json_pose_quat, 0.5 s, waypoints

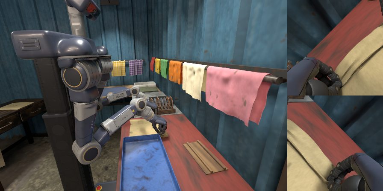R 393 -17 840, 4 0 -100, 98 20 4, 0, tips 20 47 122, 25 57 126, 8 54 124, -10 43 56, -22 42 51. L 392 195 840, 3 -1 -100, -98 21 -4, 0, tips 18 -54 119, 23 -58 125, 5 -46 120, -11 -43 56, -22 -42 51. Base. Camera 243 -713 1290, 9 95 -29, 99 -11 -5
{"right": {"position": [0.393, -0.017, 0.840], "rotation": [0.013, 0.633, 0.774, 0.012], "gripper": 0.000, "thumb": [0.020, 0.047, 0.122], "index": [0.025, 0.057, 0.126], "middle": [0.008, 0.054, 0.124], "ring": [-0.010, 0.043, 0.056], "little": [-0.022, 0.042, 0.051]}, "left": {"position": [0.392, 0.195, 0.840], "rotation": [0.010, -0.627, 0.779, -0.015], "gripper": 0.000, "thumb": [0.018, -0.054, 0.119], "index": [0.023, -0.058, 0.125], "middle": [0.005, -0.046, 0.120], "ring": [-0.011, -0.043, 0.056], "little": [-0.022, -0.042, 0.051]}, "base": [0.000, 0.000, 0.000]}

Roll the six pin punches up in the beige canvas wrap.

{"right": {"position": [0.397, -0.021, 0.840], "thumb": [0.019, 0.073, 0.108], "index": [0.020, 0.039, 0.118], "middle": [0.005, 0.041, 0.117]}, "left": {"position": [0.396, 0.193, 0.840], "rotation": [0.010, -0.628, 0.778, -0.014], "thumb": [0.019, -0.071, 0.108], "index": [0.020, -0.040, 0.118], "middle": [0.005, -0.042, 0.117], "little": [-0.021, -0.041, 0.051]}, "base": [-0.002, 0.002, 0.000]}
